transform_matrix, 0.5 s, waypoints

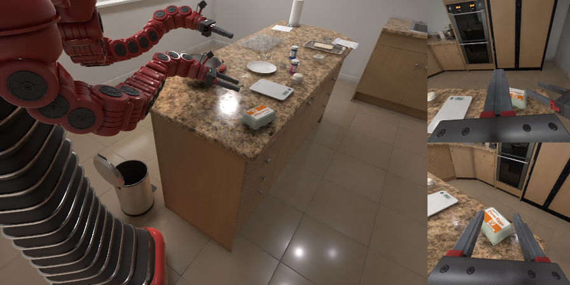R 647 263 1119, 93 -16 -34, -17 -99 0, 55. L 643 429 1273, 77 -61 -17, -62 -79 0, 0. Camera 386 -666 1602, 14 75 -64, 99 -16 3
right matrix: 0.335 -0.169 0.927 0.647 -0.060 -0.986 -0.158 0.263 0.940 -0.003 -0.340 1.119; gripper: 0.055
left matrix: 0.133 -0.618 0.775 0.643 -0.108 -0.786 -0.608 0.429 0.985 -0.003 -0.172 1.273; gripper: 0.000

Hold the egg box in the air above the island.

right matrix: 0.335 -0.168 0.927 0.648 -0.059 -0.986 -0.157 0.263 0.940 -0.003 -0.341 0.989
left matrix: 0.133 -0.618 0.775 0.642 -0.111 -0.786 -0.608 0.429 0.985 -0.005 -0.173 1.143
